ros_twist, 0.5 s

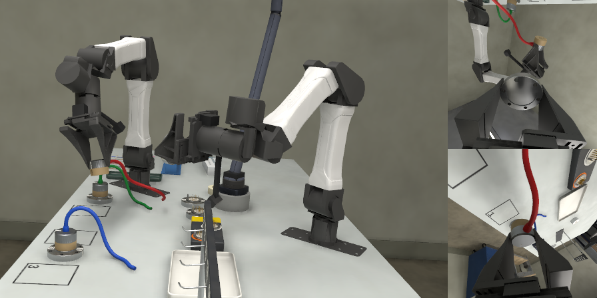R 371 -144 156, 30 42 -86, -42 87 28, 41. L 338 38 214, -6 -100 2, 100 -6 -2, 69. Camera 1120 664 424, -83 -52 -19, -54 84 8

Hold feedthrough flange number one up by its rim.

right_twist: {linear: {x: 0.064, y: -0.015, z: -0.131}, angular: {x: -0.52, y: -0.03, z: 0.16}}
right_gripper: {position: 0.031}
left_twist: {linear: {x: -0.011, y: -0.001, z: 0.005}, angular: {x: -0.01, y: -0.02, z: -0.02}}
left_gripper: {position: 0.059}
